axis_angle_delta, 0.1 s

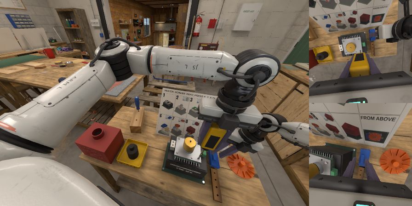R 513 -112 71, -6 28 -96, 19 -94 -29, 34. L 411 -28 249, 1 0 -100, 20 -98 0, 42. Base. Camera 144 41 577, 70 38 -61, 47 -88 0

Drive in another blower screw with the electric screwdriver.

right position: 0.1 0.0 -0.1; rotation: 0.14 0.99 0.03 0.1
left position: 0.0 0.0 -1.2; rotation: -0.53 0.83 -0.19 0.4; gripper: 3.2
base: 0.0 0.0 0.0
